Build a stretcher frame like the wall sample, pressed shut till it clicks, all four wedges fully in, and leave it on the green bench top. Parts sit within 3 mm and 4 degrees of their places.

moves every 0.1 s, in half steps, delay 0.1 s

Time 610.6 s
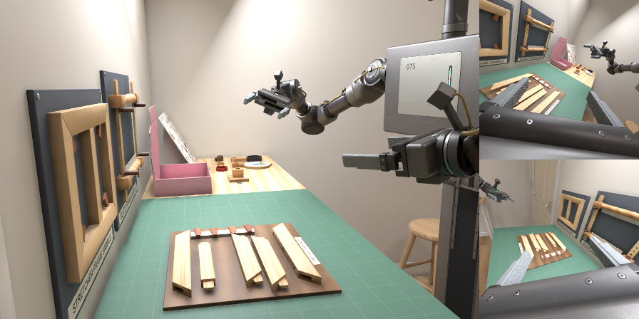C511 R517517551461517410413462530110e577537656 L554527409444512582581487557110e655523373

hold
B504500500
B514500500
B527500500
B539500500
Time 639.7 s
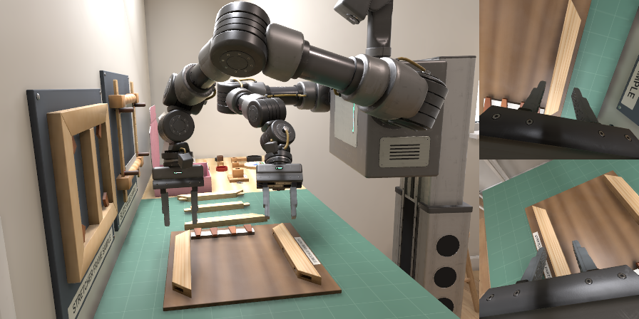C511 R523575458499577436400500502050e494507557 L465575453503598482401500486050e501479425

R526496451498476500500 L497502522
R518496469498484500500 L497502516
R507498484500492500500
L500500504
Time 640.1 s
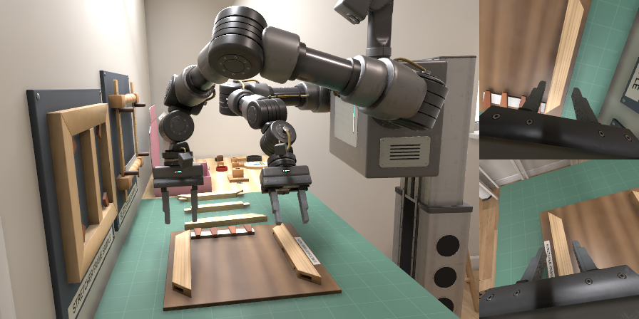C511 R528574448509576436401500486050e496508548 L464575457503598483401500486050e500480429

R500500500
hold
R500502500 L500502498
R500520492 L500520490
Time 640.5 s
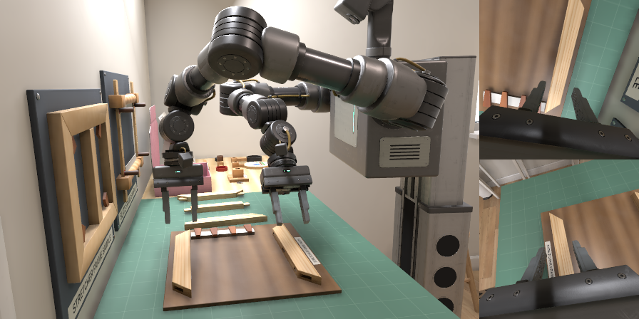C511 R528574448509577436401500486050e496508547 L464575458503598483401500486050e500480429

R503540484 L501540482
R505552480 L501552480
R503556482 L501554482
R503550488 L503548488
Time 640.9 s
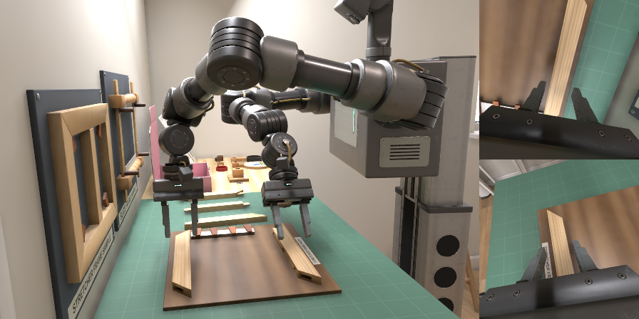C511 R528583445509577436401500486050e497514545 L464584454503598483401500486050e499485427

R502540494 L502538494e496520496
R500526496 L502526496
R502516498500500500460 L500518498500500500460
R500510500500500500460 L500508500500500500460
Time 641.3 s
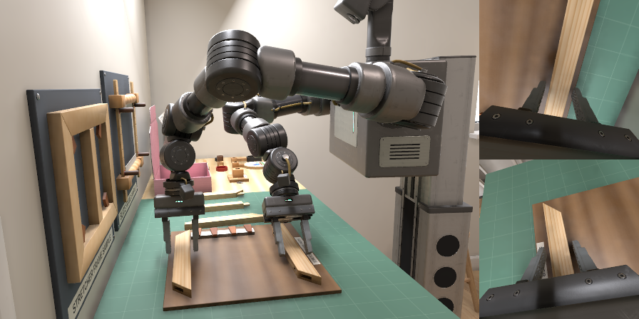C511 R528590443509577436401500486050e499521543 L465592453503598483401500486050e498490426

R500506500500500500460 L500504500500500502460
R500502502500500500464 L500502500500500502460
L500500500500500500490
L500500500502500498490
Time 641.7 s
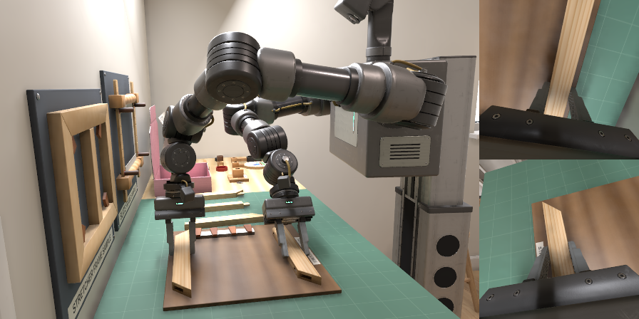C511 R528591443509576436401500486036e499522543 L465592452502598483401499486035e498491426

L500500500502500500490
hold
L500500500500500500500
hold
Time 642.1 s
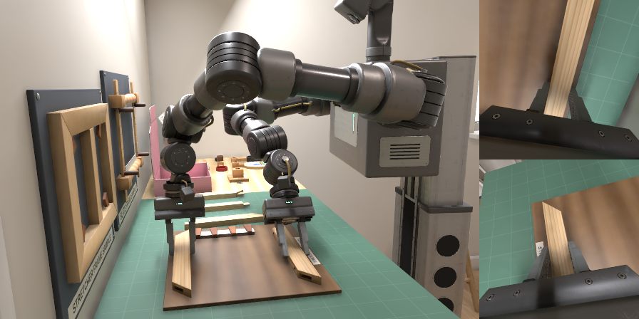C511 R528591443509576436401500486035e499522543 L465592452502598483401500486035e498491426

hold
R500478500 L500474500
R500454506 L504448504500502500500
R497442528e487450523 L517434523500510500500
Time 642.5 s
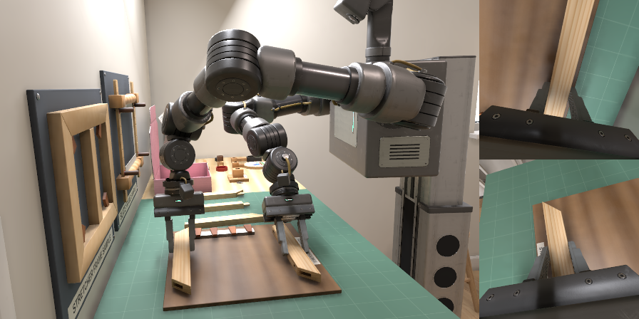C511 R528588443509576436401500486035e498521543 L464589452502599483401500486035e498490426

R495446554e480454549 L532436544500520500500
R490468578e477470571 L541452560500530500500
R485490593 L545472564500534500500
R485502597 L539484556500536498500
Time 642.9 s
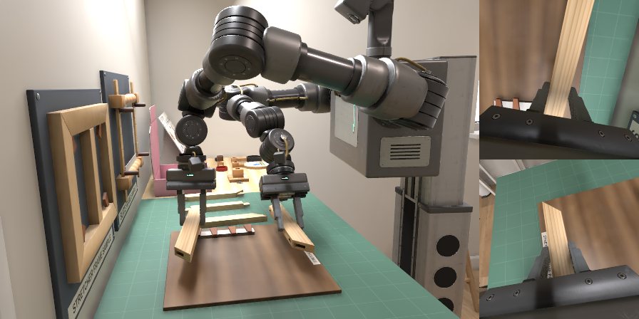C511 R527579456509576436401500486035e495512552 L472577462499599483400499503035e500480427

R487504597500498500500 L530488542500538498500e503476528
R489504598 L521492529500538500500
R489504600500496500500 L515494521500536500500
R487504597 L509496514500536500500
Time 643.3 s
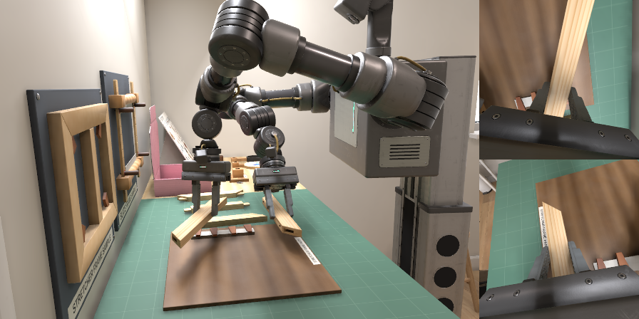C511 R524580477509576436401499485035e492512574 L478575470495599484405500530035e501476433

R487504597 L506496510500538500500
R489504598502496498500e517496607 L504498508500538500500
R489504596e523492605 L504498506500536500500
R489502598500496500500e533492610 L504498506500536500500
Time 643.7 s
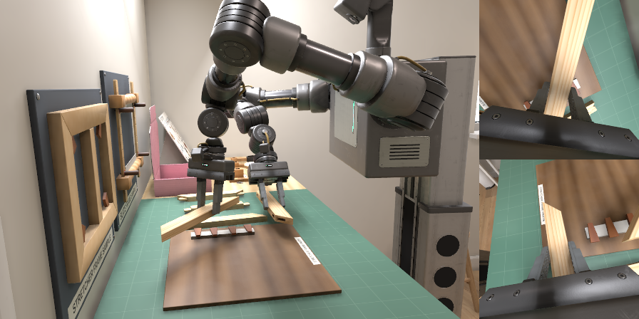C511 R521581498512576436402500482035e494513597 L479575473491599486417500556035e501474433

R489502598500496500500 L504496508500536500500
R489502598500496500500 L504496508500536500500
R489504598500496500500 L502498508500538500500
R490504590500496500500 L502498508500536500500
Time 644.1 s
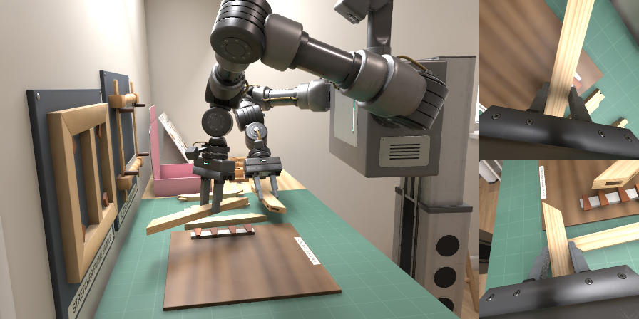C511 R519581520513576436402500480035e503512621 L479574474487599489435500576035e502473432

R490502582502496500500 L502498510500536502500
R493502564 L499500512500536502500e504492500
R494502546 L497500512500536500500e504492502
R497500524 L497500512500536500500
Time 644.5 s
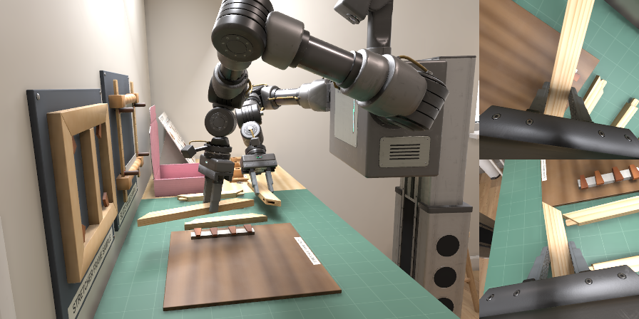C511 R517582535514576437402500478035e514512638 L479574477484598493459500591035e502472432

L495500514500536500500
L493502516500538500500
L491502518500536500500
L491502518500536500500
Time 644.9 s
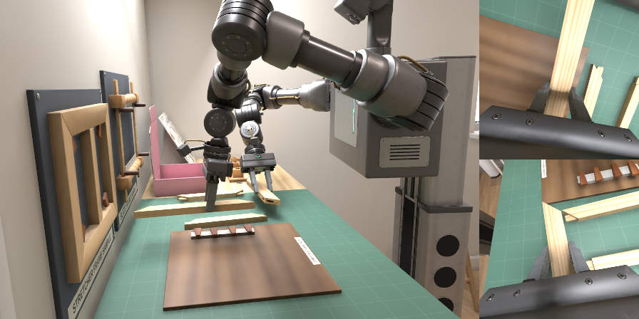C511 R516582537514577437403500478035e516511640 L478575480483599498485500599035e502472432

L491502520500536500500
L489502521502536500500
L487502521502538500500
L485502521500536502500e499496512
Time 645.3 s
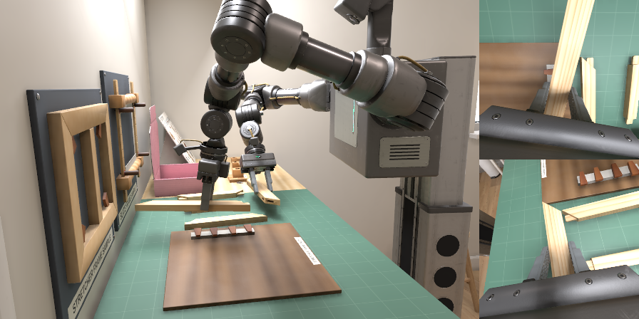C511 R516582537514576437403500478035e516511640 L476575484483599503513500599035e502473433

L485504523500536502500
L485504527500536500500
L483504527500538500500
L479504527500538500500
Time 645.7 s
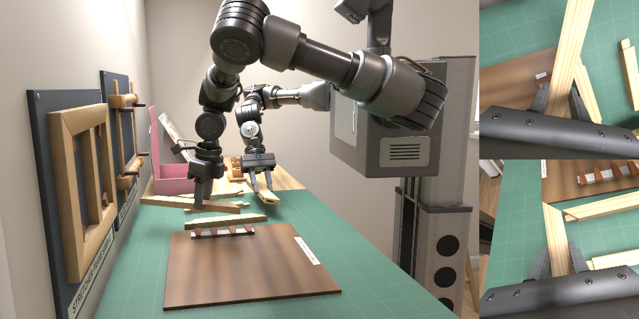C511 R517582537514576437402500478035e516511640 L472576490484599507540500592035e501473436

L479504527500536500500
L478506531502536502500
L478506535502536502500
L474506537500536500500
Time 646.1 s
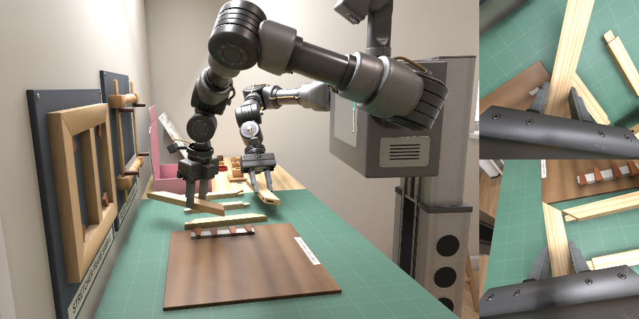C511 R516582537514577437403500478035e516511640 L467578496487598511564500577035e500475440

L470506539500536500500
L468508544500538502500e492524540
L466510548500538502500e492530546
L463510552500536500500
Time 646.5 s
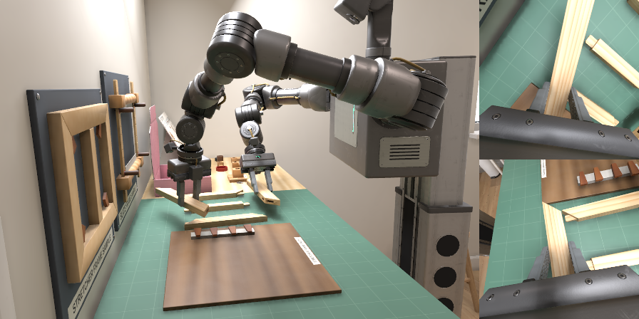C511 R516582537514577437402500478035e516511640 L461579505490598514583500556035e499479448

L459510556500536500500e495538564
L457510558500534502500e497548568
L457512556502530502500e501550572
L466510544502524502500e505540564
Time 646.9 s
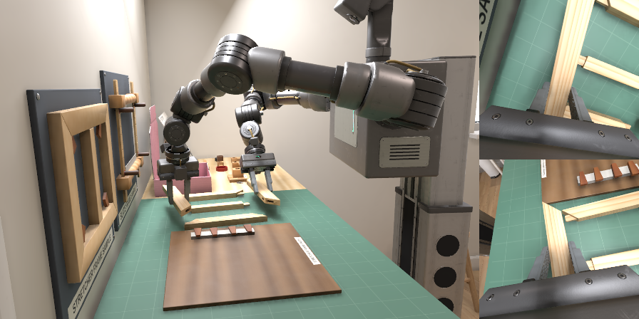C511 R516582537514577437402500478035e516511640 L452582517495599516594500533035e498487462

L476506531500516502500e506534548
L487502515500508502500e505522530
L496500506e502508510
Le500498500
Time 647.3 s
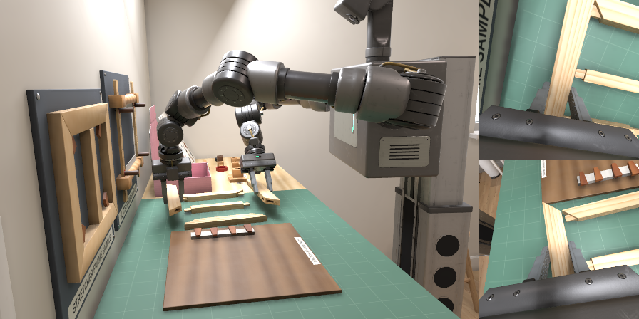C511 R516582537514576437403500478035e516511640 L447583523496599517597500523035e499495473

hold
hold
R500522500 L500520498
R500542500500498500500e496526494 L498540498
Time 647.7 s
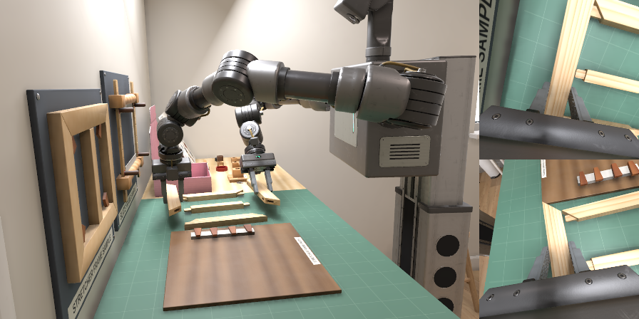C511 R516582537514576437402500478035e516511640 L447583523496598517597500523035e499495473

R500552500e496530494 L496552500e498550508
R498548500e498528496 L496548500
R494532500 L506534500
R490514498 L512514503
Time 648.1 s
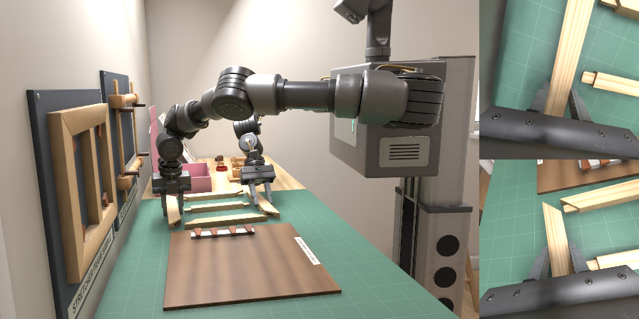C511 R516593537515576437403500477035e516517639 L447594523496598517597500523035e498503474

R486506495 L518504503
R482506495 L518504503
R476506495 L516504503
R474506497 L518504505
